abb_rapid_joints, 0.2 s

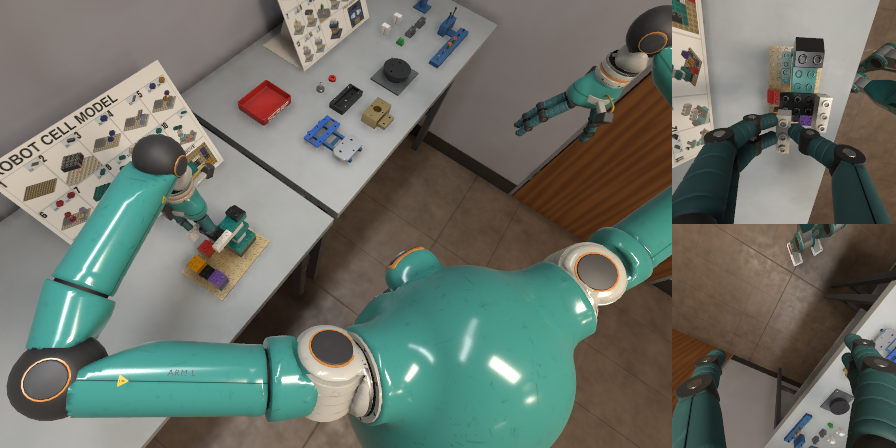R joints 104 102 -59 110 119 -112 -27, 333 -383 344, 1 0 -100, 40 92 0, 126, tips 0 -75 146, 12 74 147, -12 74 147. L joints 70 97 -48 112 -76 94 -105, 388 391 193, 1 0 -100, -77 -63 0, 9, tips 0 13 144, 12 -14 146, -12 -13 146. Torso joints 473. Base. Camera 26 295 875, 38 -24 -89, -32 -94 12
T_ROB_R: MoveAbsJ [104.4,102.4,-59.0,109.6,118.9,-112.4,-27.4], vmax, fine, tool0;
T_ROB_R: g_MoveTo 126.1;
T_ROB_R: Set_thumb [0.0,-74.9,145.6];
T_ROB_R: Set_index [11.5,73.6,146.7];
T_ROB_R: Set_middle [-11.5,73.6,146.7];
T_ROB_L: MoveAbsJ [70.3,97.3,-47.6,112.2,-75.7,93.7,-105.3], vmax, fine, tool0;
T_ROB_L: g_MoveTo 9.0;
T_ROB_L: Set_thumb [0.0,12.6,143.8];
T_ROB_L: Set_index [11.5,-13.7,145.7];
T_ROB_L: Set_middle [-11.5,-13.3,145.9];
Set_torso [473.4];
Set_base [0.0,0.0,0.0];

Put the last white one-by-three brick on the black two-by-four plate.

T_ROB_R: MoveAbsJ [104.2,102.3,-59.1,109.6,118.8,-112.4,-27.5], vmax, fine, tool0;
T_ROB_L: MoveAbsJ [71.7,96.2,-49.4,114.2,-78.7,92.6,-102.4], vmax, fine, tool0;
T_ROB_L: g_MoveTo 0.0;
T_ROB_L: Set_thumb [0.0,-15.4,126.9];
T_ROB_L: Set_index [11.5,9.6,134.4];
T_ROB_L: Set_middle [-11.5,11.6,133.9];
Set_base [-0.1,0.1,0.0];
